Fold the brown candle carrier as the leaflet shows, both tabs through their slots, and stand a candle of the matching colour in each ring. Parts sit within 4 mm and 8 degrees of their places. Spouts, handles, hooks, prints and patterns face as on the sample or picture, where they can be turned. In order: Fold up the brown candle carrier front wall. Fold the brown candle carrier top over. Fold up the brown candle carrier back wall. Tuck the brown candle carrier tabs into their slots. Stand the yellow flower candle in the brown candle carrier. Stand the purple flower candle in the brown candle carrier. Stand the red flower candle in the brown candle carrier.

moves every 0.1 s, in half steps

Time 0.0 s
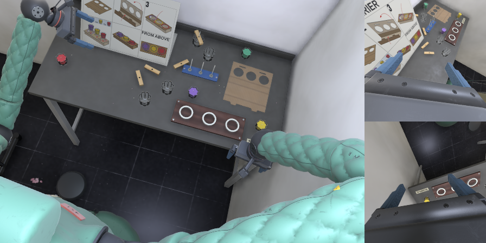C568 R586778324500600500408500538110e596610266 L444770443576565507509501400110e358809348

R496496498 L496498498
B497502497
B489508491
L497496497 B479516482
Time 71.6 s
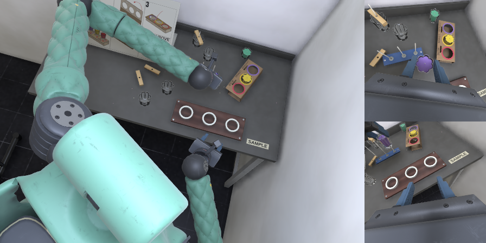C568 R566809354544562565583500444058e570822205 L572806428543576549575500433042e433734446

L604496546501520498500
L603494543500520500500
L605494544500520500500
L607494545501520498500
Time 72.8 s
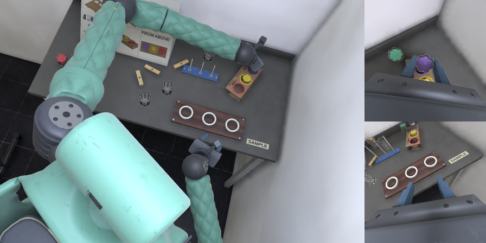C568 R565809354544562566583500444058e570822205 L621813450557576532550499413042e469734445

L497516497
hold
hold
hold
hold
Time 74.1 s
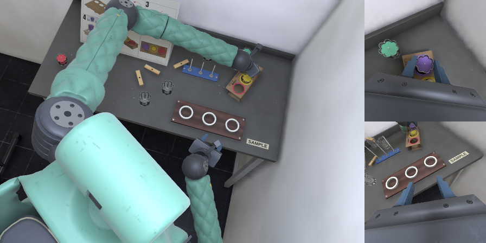C568 R566809354544562566583500444058e570822205 L621825450557576532550500413042e471740443

hold
hold
hold
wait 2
L499486497
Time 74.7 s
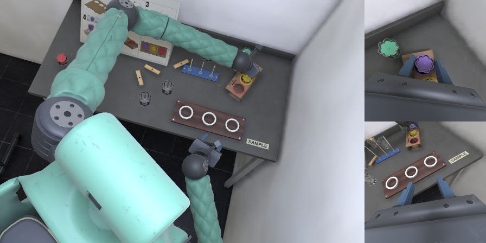C568 R566809354544562566583500444058e570822205 L621826450557576533550500413051e471741442

L499470497
L497446497
L487430494500498500507
L456426495497492501500
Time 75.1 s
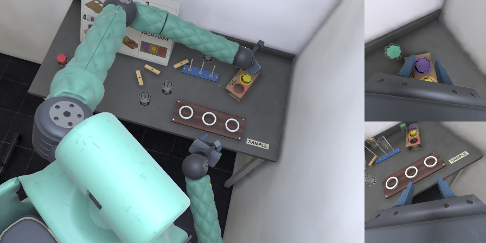C568 R566809354544562566583500444058e570822205 L620817450557575533550500414057e469736444

L421436494495484502500
L398446497494480504500
L392456496493478506500
L386464498493478506500
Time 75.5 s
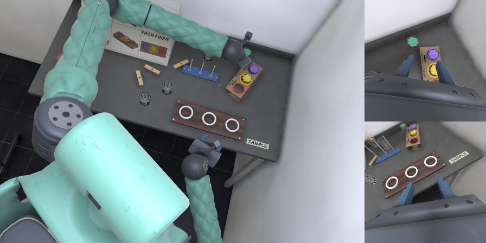C568 R565808354544562566583500444058e570822205 L601805449550578537561498421058e452730448

L384468497496478505500
L385474496496478505500e420476503
L385478496496480505500e419472500
L383482497496480505500
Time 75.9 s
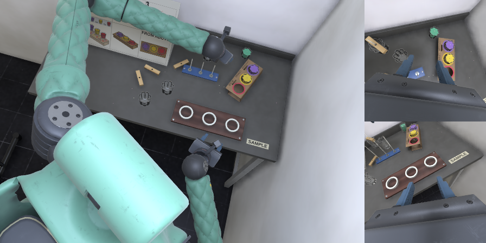C568 R566808354544562566583500444058e570822205 L576800449542581541573497431058e433725448

L383486497496480505500
L380488498497480503500
L380490498498482504500
L383492497498482504500
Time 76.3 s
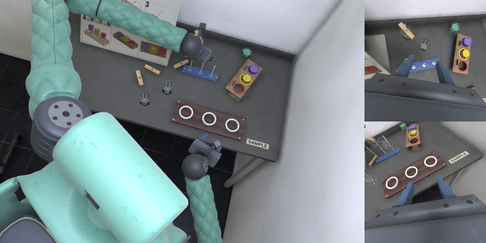C568 R565808354544562566583500444058e570821205 L551798449534583545582498442058e413720445

L385492496498482504500
L383494497498482504500
L383496495499482502500
L383498497499482502500
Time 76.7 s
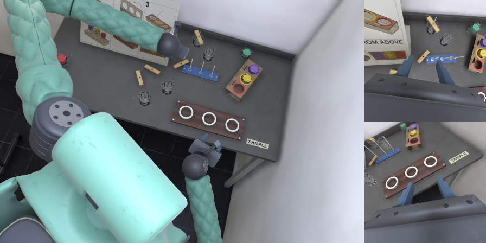C568 R565809354544562566583500444058e570821204 L527797449527584548589498454058e393714439

L383500497499482502500
L384500497499482502500
L381500496499482502500
L383500495499482502500
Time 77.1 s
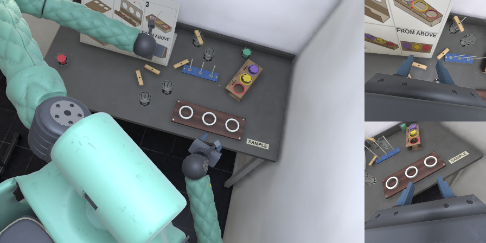C568 R565808354544562566583500444058e570821204 L502798449520584550594499466058e374705430

L383502497501482503500
L383504497501482503500
L381506496501480503500
L381506496501480503500e438456447
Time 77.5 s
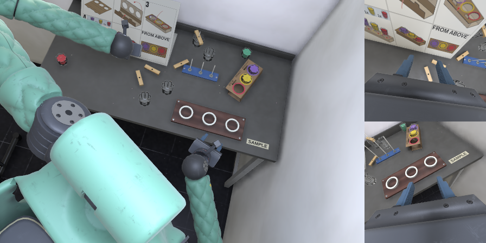C568 R565808354544562566583500444058e570821204 L477799448511584553598500479058e359694420

L383508497501480503500e444460445
L384508497502480501500
L381510496502480501500
L383510495504478502500
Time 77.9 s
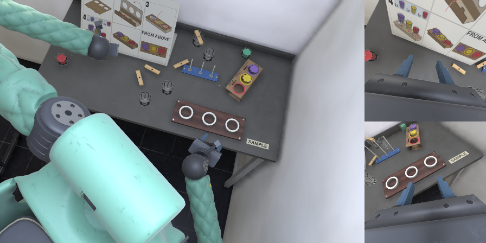C568 R565808354544562566583500444058e571822205 L452802448503584555600501493058e347684407

L383512495504476502500e464462453
L385514496504476502500e468468454
L380516498505474503500e468470454
L383520497506472501500e477476463
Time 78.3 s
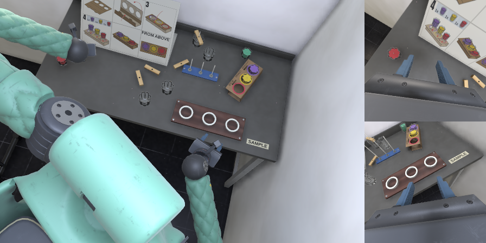C568 R565808354544562566583500444058e571821205 L430805448494582556600502508058e340676397

L385522496508468502500e482482472
L399522495510464502500e492498488
L418524497513464501500e496512498
L446518497511470501500
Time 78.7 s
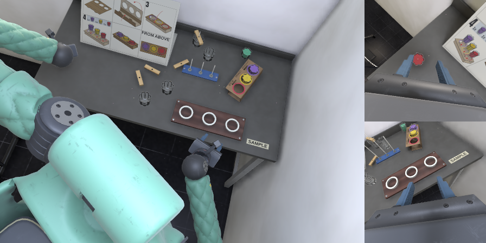C568 R565808354544562566583500444058e571821205 L405811448477578559594501535058e337675392

L475510497508480502500
L493504497504488502500
hold
L500496496
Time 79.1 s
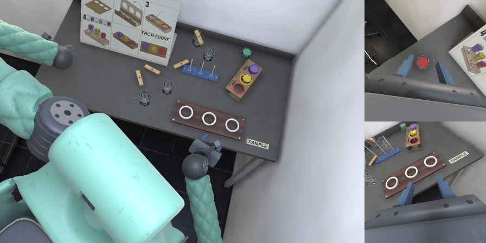C568 R566809354544562566583500444058e571821205 L402813448471576559590500544058e338677394

hold
L499498497
L500506500
L498516504
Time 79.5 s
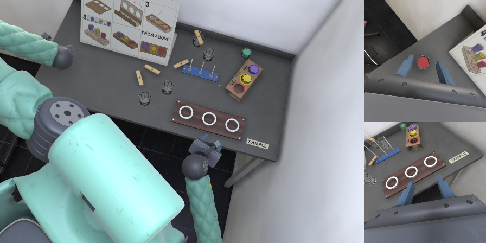C568 R565808354544562566583500444058e571821204 L402813448471576559590500544058e338677394

L494530508
L491540511
L494542508
L497538503
